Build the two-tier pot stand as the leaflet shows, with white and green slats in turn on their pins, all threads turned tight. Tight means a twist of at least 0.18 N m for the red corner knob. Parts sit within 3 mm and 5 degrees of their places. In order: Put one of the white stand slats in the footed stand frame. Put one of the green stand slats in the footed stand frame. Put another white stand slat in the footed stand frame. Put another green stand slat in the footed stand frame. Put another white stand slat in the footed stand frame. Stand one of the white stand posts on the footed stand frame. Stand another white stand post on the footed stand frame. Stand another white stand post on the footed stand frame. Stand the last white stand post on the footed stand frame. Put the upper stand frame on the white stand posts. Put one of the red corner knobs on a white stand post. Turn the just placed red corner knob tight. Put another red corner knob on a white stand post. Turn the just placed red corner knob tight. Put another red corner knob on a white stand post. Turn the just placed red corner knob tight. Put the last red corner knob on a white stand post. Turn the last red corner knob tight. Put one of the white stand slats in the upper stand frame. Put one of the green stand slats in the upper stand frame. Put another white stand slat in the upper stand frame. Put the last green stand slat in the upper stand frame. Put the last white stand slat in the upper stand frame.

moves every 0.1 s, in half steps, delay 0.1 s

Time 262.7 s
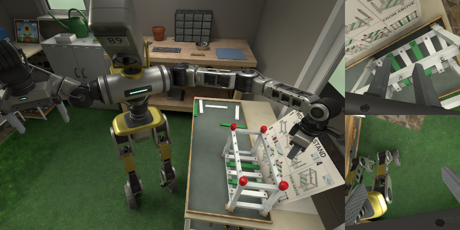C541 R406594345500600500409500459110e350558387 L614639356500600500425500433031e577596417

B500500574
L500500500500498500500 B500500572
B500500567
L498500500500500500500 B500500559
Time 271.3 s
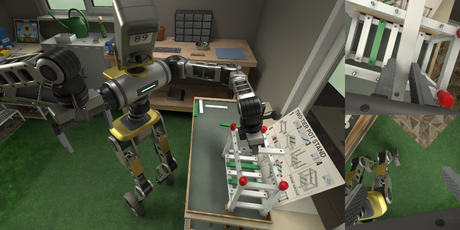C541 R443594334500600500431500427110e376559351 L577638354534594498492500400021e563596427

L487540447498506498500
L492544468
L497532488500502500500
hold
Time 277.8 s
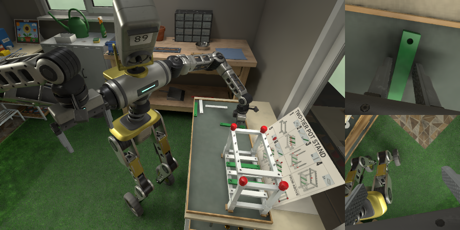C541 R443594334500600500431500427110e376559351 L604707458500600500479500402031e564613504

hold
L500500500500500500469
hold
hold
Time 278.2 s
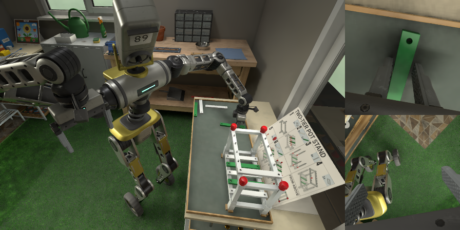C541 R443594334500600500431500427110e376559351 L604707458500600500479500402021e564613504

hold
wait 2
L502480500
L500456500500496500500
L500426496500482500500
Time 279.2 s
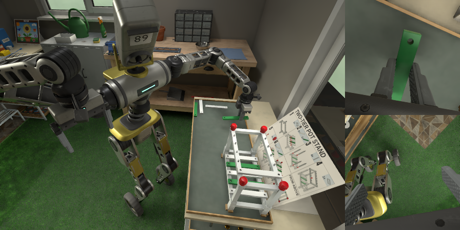C541 R443594334500600500431500427110e376559351 L603683455500600500510500400021e560608510

L484388443500420502500
L482396431500414502500
L479404419502410502500e535486450
L476414411500408502500e536484436
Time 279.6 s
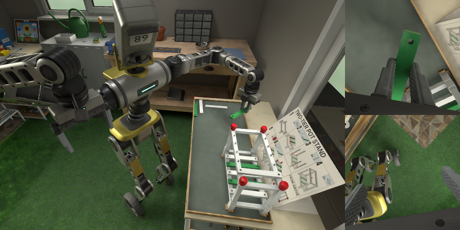C541 R443594334500600500431500427110e376559351 L599659442500600500565500424021e563606506

L476424407500406500500e535484426
L474436403500406500500e533480420
L474442399500406500500
L473450393500406500500
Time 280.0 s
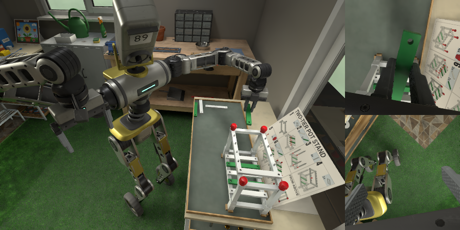C541 R443594334500600500431500427110e376559351 L594643422500600500598500483021e570602491

L471458390500406500500
L469468386500406500500
L469474382498406500500
L468482378498410500500e493480386
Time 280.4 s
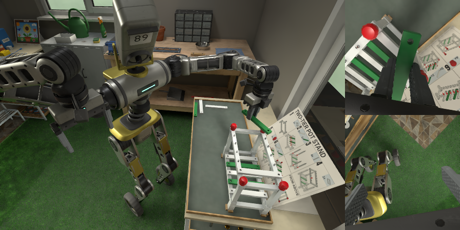C541 R443594334500600500431500427110e376559351 L588635397500600501586500550021e575598469

L468492378500416500500e481480387
L468506378500422498500e471488388
L469520380498430498500e465498384
L471540388498440498500
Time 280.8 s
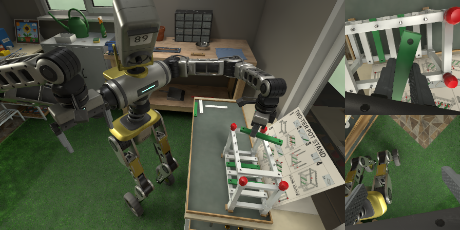C541 R443594334500600500431500427110e376559351 L580634371499600501542499591021e571595443

L476560403498452498500
L484564437498470498500
L494554468498488500500
L501532490
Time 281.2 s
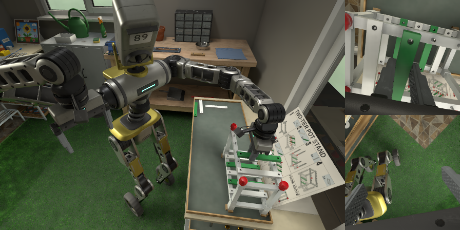C541 R443594333500600500431500427110e375558351 L575645353500600500513500599021e562598424

hold
hold
hold
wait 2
L498508502
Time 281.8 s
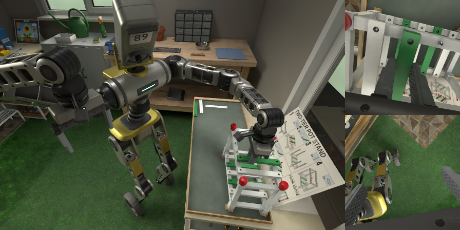C541 R443594334500600500431500427110e375558351 L576648353499600500513500599021e562600423

L498516502498498500500
L500520500
L500518500
L500512500
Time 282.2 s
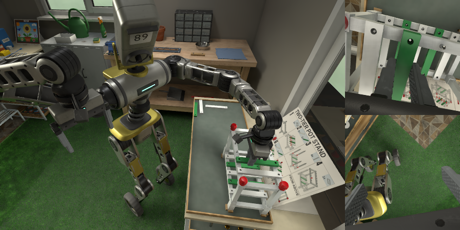C541 R443594334500600500431500427110e375558351 L575651353499600499512501599021e562602424

hold
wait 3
L500500500500500500510
hold
hold
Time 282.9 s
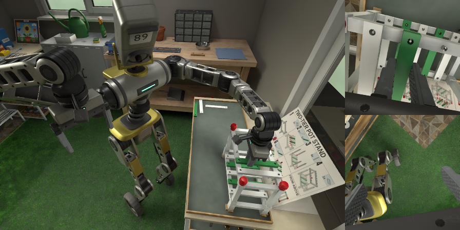C541 R443594334500600500431500427110e375558351 L575652353500600499512501599026e562603424

hold
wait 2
L500480502
L502458508500498500500
L512444535500490500500
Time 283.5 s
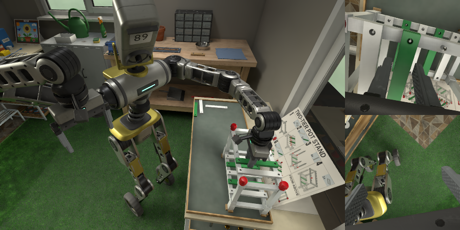C541 R443594334500600500431500427110e375558351 L575651353499600499512501599031e562602424

L522446567500484500505e534470568
L528468600500478500500
L527492621502472500500
L524510629502468502500
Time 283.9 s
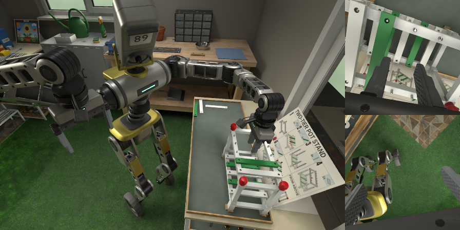C541 R443594334500600500431500427110e376559351 L579641366500600498501502600036e569597438

L518520629500464502494
L512528630500462500500
L508532628502460502500
L502536628502458502500e488512623
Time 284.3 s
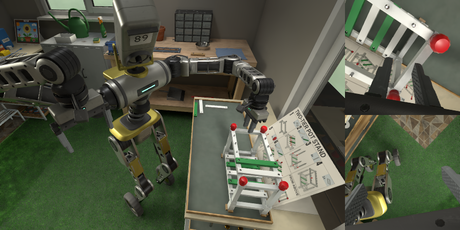C541 R443594334500600500431500427110e376559351 L584644394501600498476502597030e575601466

L496538626502456502500e476508624
L490540627502456502500
L486542625502456502500
L482544623500456500500
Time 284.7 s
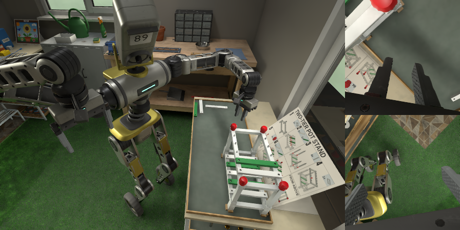C541 R443594334500600500431500427110e376559351 L583652421500600499446501584030e570604493

L477546620500454500500
L471546618502456502500
L467548616502458502500
L463550614500458500500
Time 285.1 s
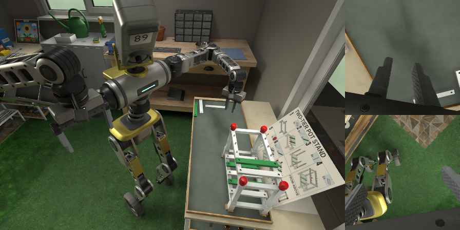C541 R443594334500600500431500427110e376559351 L578662448500600500421500562030e555604516

L459554613500458500500e400480572
L455556611500462500500e398480560
L453558607500464500500e399478548
L448560603500468500500e406476534
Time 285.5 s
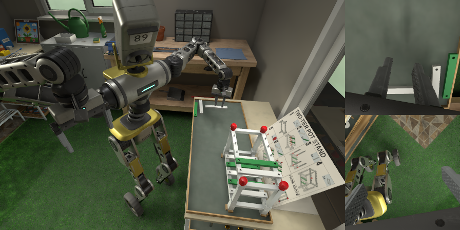C541 R443594334500600500431500427110e376558351 L570674472500600500406500535030e534600532

L444564600502470502500e415478525
L442568594502474502500e429480516
L443570586500480500500e440488510
L456558565500488500500
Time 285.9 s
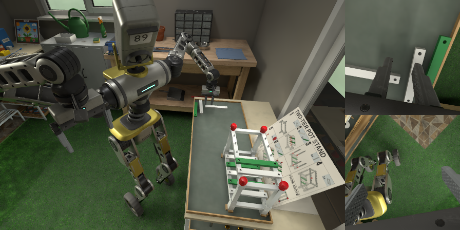C541 R443594334500600500431500427110e376559351 L558688494500600500401500513030e515596538

L472544540
L487524519
L496508506
hold
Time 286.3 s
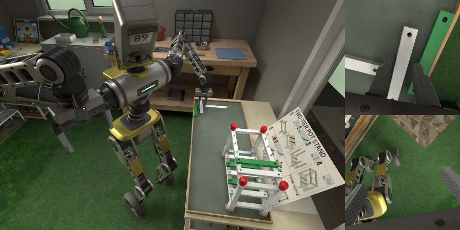C541 R443594334500600500431500427110e376559351 L551698504500600500400500507030e510595539

hold
L500520498
L500540498
L500546498
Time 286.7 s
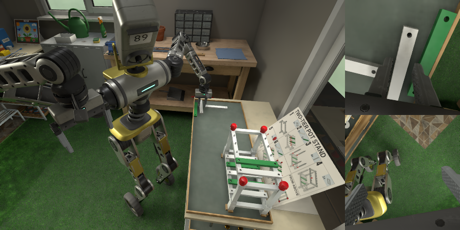C541 R443594334500600500431500427110e376559351 L551701504499600500400499507030e511596539

L500538500
L500522500
hold
hold
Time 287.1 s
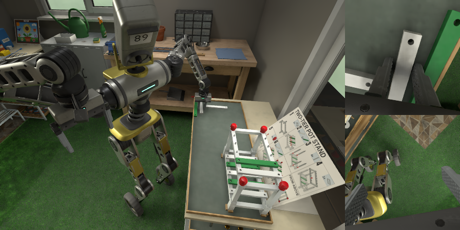C541 R443594334500600500431500427110e376559351 L551707503500600500400500507030e517599538

hold
L500500500500500500470
hold
hold
hold
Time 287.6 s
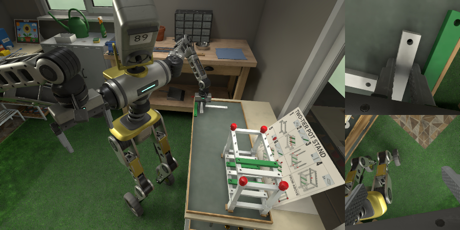C541 R443594334500600500431500427110e376559351 L551707504500600500400500507021e517599538

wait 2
L500480500e482494503
L504456494500502500500e472488504
L518436475500510500500
L535424452500516500500
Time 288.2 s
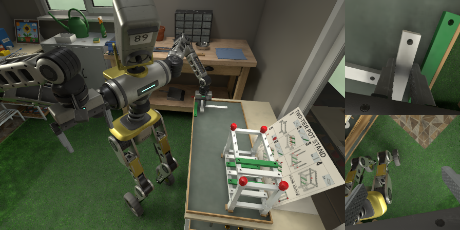C541 R443594334500600500431500427110e376559351 L552701503500600500400500509021e514598539

L546418431500522500500
L551418419500528500500e544510491
L553420411500534500500
L552422407500536500500
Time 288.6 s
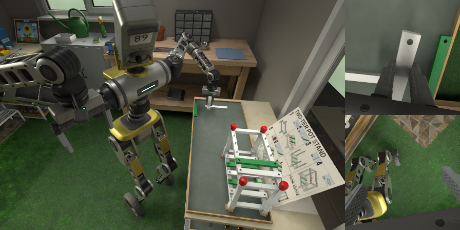C541 R443594334500600500431500427110e376559351 L562683487500600500404500527021e518596538

L548426403500538500500
L548430399500540500500
L544434395500542500500
L539436391500542500500
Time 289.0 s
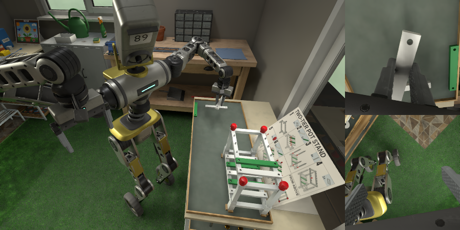C541 R443594334500600500431500427110e376559351 L572668466500600500415500553021e536600531

L535438390500544500500
L531440388498546500500
L527442386498546500500
Re500500500 L525446384500544500500e574496395
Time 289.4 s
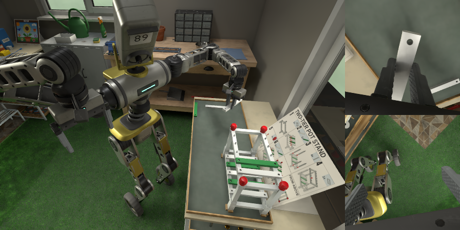C541 R443594334500600500431500427110e376559351 L579654442500600500438500578021e557604514

L519450383500544500500
L515450381500544498500
L508456377500542498500
L504460375498540498500
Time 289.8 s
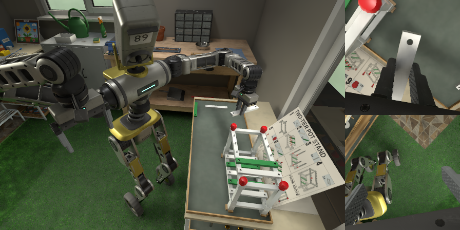C541 R443594334500600500431500427110e376559351 L583643417500600500467499594021e571603490

L498464374498538500500
L492470374500536500500e502476378
L486482373500534498500e490476378
L482496373498530498500
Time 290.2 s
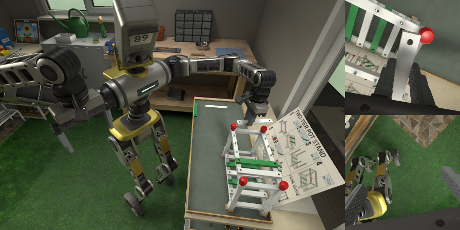C541 R443594334500600500431500427110e376559351 L582636389499600501495499600021e575599462

L479526385498524498500
L478552403498520498500
L484564437498512500500
L494556470
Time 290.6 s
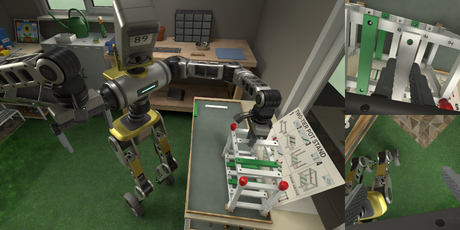C541 R443594334500600500431500427110e376559351 L577642366500600500513500599021e570599439

L500536494
L500514500500500498500
hold
hold
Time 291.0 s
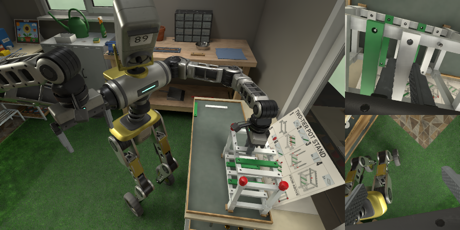C541 R443594334500600500431500427110e376559351 L577649364500600500513500599021e569603436

L500508500500500502500
L500516500
L500520500500500502500
L500518500
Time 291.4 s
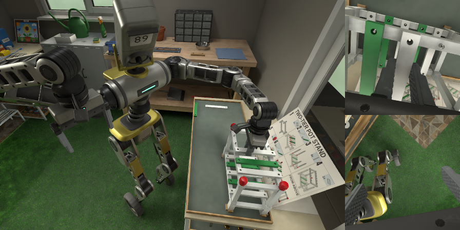C541 R443594334500600500431500427110e376559351 L577651364499600500513500599021e569604436

hold
L500504500
L500502500
hold
L500502500500500502510
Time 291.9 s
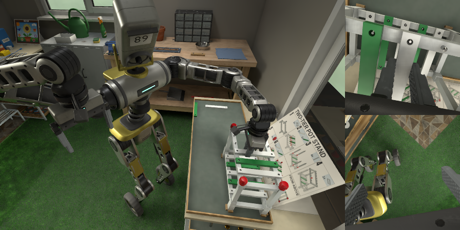C541 R443594334500600500431500427110e376559351 L577653364500600500513500599021e569605436

hold
hold
hold
hold
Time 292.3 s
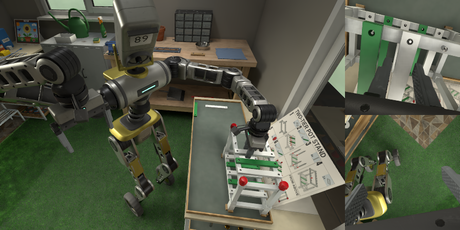C541 R443594334500600500431500427110e376559351 L577653364499600500513500599031e569605436

hold
L500480500
L502460506500498500500
L508444530500492500500e510468531
L514442561500484500500
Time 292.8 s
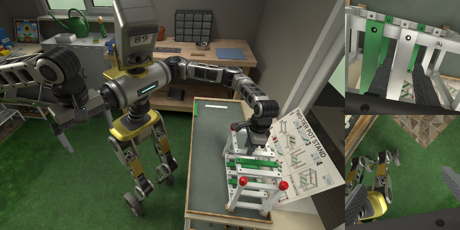C541 R443594334500600500431500427110e376559351 L577647365499600500512500599031e569603436

L520460593500478500500
L517486613500474500469
L514504623500468500500
L508514626500466502500
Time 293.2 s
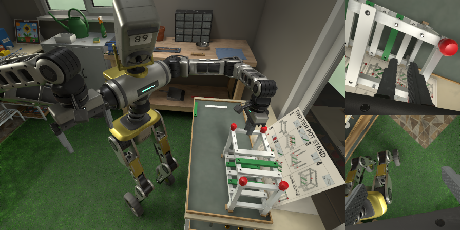C541 R443594334500600500431500427110e376559351 L581640386500600499495501600001e574600454

L502522626502464502500
L496528625502460500500
L490532623502458500500e473508622
L485536621500458502500e461504621
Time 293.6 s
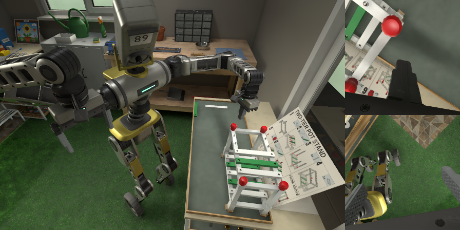C541 R443594334500600500431500427110e376559351 L581645413500600499467501594000e573603481

L479538620500458502500
L475540618502456500500
L469542614502456500500
L465544612500456502500
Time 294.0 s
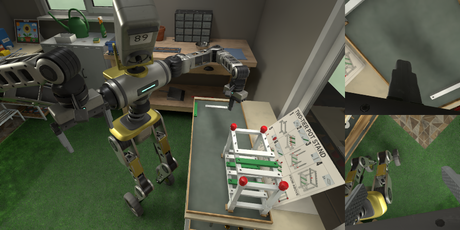C541 R443594334500600500431500427110e376559351 L576654439500600499438501579000e563604507

L461546611500456502500
L457548609502458500500
L452550603502460500500e394482571
L448554601500460500500e387484557
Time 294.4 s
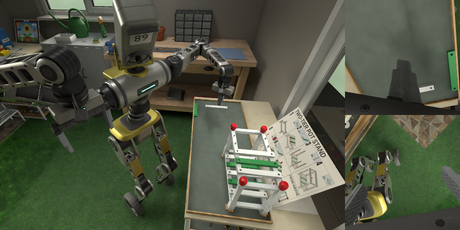C541 R443594334500600500431500427110e376559351 L567664463500600500417500555000e543601527

L444558598500462500500e387474547
L442560594502466500500e392472535
L441564588500468500500e403474520
L439570582500470500500e415480511
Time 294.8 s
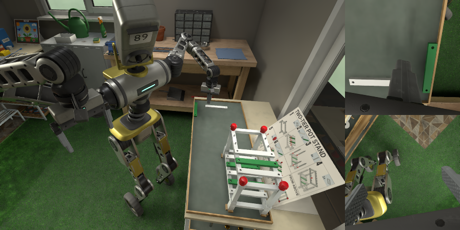C541 R443594334500600500431500427110e376558351 L555677483500600500405500530000e518596538

L441574576502476500500e434486506
L444578566502482500500e466488500
L459568545500490500500e500484498
L476552526500496502500
